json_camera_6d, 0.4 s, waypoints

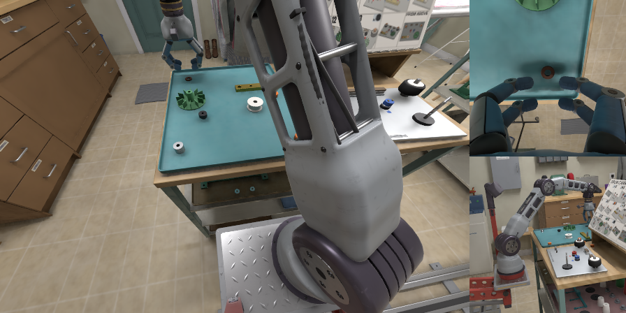R -176 -326 575, 0 58 81, -99 13 -9, 35, tips 18 -27 132, 18 24 130, -18 24 130, -18 -24 130. Base. Camera 317, 0 -58 -81
{"arm": {"position": [-0.176, -0.326, 0.575], "rotation": [0.156, 0.803, -0.576, -0.988, 0.128, -0.089], "gripper": 0.035, "thumb": [0.018, -0.027, 0.132], "index": [0.018, 0.024, 0.130], "middle": [-0.018, 0.024, 0.130], "ring": [-0.018, -0.024, 0.130]}, "base": [0.000, 0.000, 0.000]}

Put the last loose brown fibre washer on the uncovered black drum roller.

{"arm": {"position": [-0.177, -0.304, 0.606], "rotation": [0.156, 0.803, -0.576, -0.988, 0.127, -0.089], "gripper": 0.034, "thumb": [0.018, -0.025, 0.131], "index": [0.018, 0.025, 0.131], "middle": [-0.018, 0.025, 0.131], "ring": [-0.018, -0.025, 0.130]}, "base": [0.000, 0.000, 0.000]}
